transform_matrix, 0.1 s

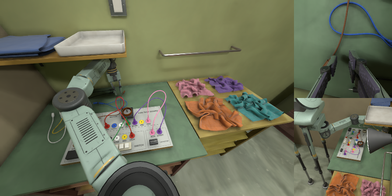R 834 95 47, -15 -4 -99, -24 97 -1, 27. Base. Camera 237 -15 512, 72 -13 -69, -18 -98 0
matrix: -0.960 -0.236 -0.152 0.834 -0.232 0.972 -0.043 0.095 0.158 -0.006 -0.987 0.047; gripper: 0.027
base: 0.000 0.000 0.000

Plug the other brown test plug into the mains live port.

matrix: -0.998 0.033 -0.057 0.842 0.033 0.999 0.002 0.076 0.057 0.000 -0.998 0.049
